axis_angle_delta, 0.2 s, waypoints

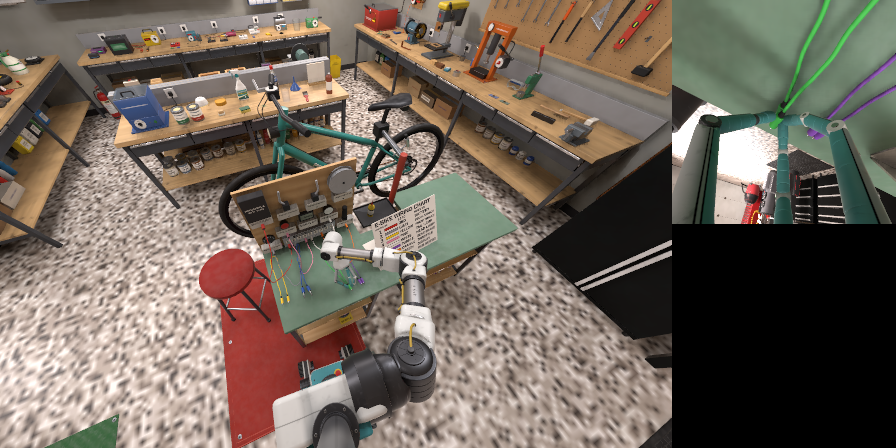R 415 -227 28, -45 -19 -87, 24 -97 9, 5, tips 0 -19 198, 4 1 199, -4 1 200. Base. Camera 12 -30 1167, 57 -17 -80, -30 -95 -1

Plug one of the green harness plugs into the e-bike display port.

position: 0.0 -0.1 -0.1; gripper: 1.3; thumb: 0.0 0.8 -0.2; index: -1.4 -0.7 -0.6; middle: 1.6 -0.7 -0.6
base: 0.0 0.0 0.0
